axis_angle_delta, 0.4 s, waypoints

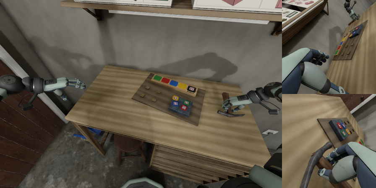R 422 -546 48, -1 0 -100, 37 93 0, 15, tips 12 25 104, 16 53 105, 2 53 104, -12 53 101. L 533 240 192, 15 -40 -90, -31 85 -43, 81, tips 13 11 103, 17 -89 104, 3 -89 105, -11 -90 102. Base. Head -8 48. Camera 133 -12 590, 66 -9 -74, -14 -99 0

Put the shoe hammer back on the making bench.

right position: -0.5 0.5 -2.1; rotation: -0.25 0.44 0.86 3.9; gripper: 0.0; thumb: 0.2 3.4 -1.7; index: 0.1 -2.3 -1.1; middle: 0.1 -1.0 -0.5; ring: 0.0 -0.3 -0.1
left position: 0.0 0.0 0.0; index: 0.0 0.0 0.0; middle: 0.0 0.0 0.0; ring: 0.0 0.0 0.0
base: 0.0 0.0 0.0
